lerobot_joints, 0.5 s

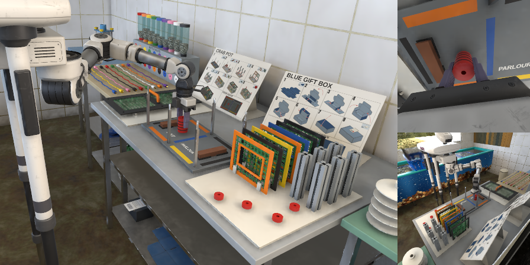R joints -56 102 95 112 82 81 -54, 704 6 857, 1 0 -100, 0 -100 0, 38. Torso joints 583. Base. Camera 1 -1107 1405, 53 75 -41, 83 -55 6
{"j1.pos": -56.2, "j2.pos": 101.7, "j3.pos": 95.3, "j4.pos": 111.7, "j5.pos": 81.5, "j6.pos": 80.9, "j7.pos": -54.3, "grip.pos": 35, "t1.pos": 582.6, "forward.pos": 0.0, "left.pos": 0.0, "turn_left.pos": 0.0}

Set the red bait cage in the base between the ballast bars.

{"j1.pos": -56.1, "j2.pos": 101.2, "j3.pos": 95.9, "j4.pos": 111.8, "j5.pos": 82.1, "j6.pos": 80.4, "j7.pos": -54.4, "grip.pos": 54, "t1.pos": 582.6, "forward.pos": -0.2, "left.pos": -0.1, "turn_left.pos": 0.0}
